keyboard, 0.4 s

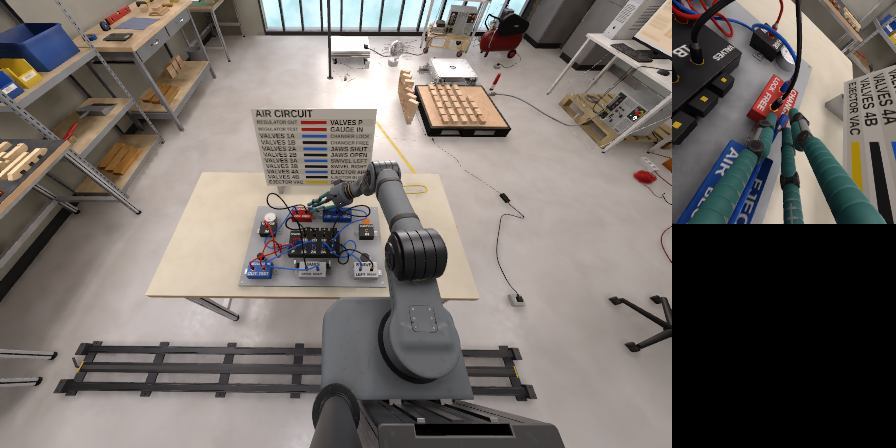R -111 854 647, -82 58 5, -56 -81 19, 24. Base. Head 0 57. Camera 911, 0 84 54, 100 0 0

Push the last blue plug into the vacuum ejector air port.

> x24
